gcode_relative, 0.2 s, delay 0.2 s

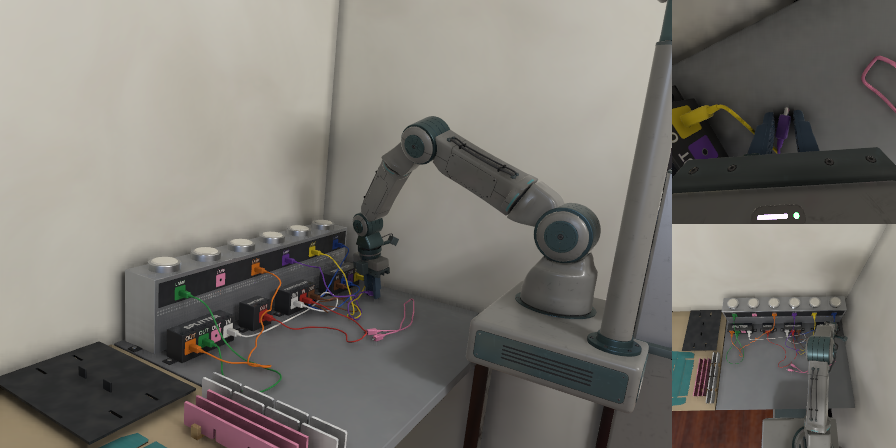R 600 -179 14, -7 -20 -98, -95 32 0, 23. Camera -154 1229 573, 53 -82 -22, -83 -55 8

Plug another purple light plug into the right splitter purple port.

G91 G1 X0.0 Y0.3 Z6.0 A0.0 B0.0 C0.0 S0.0
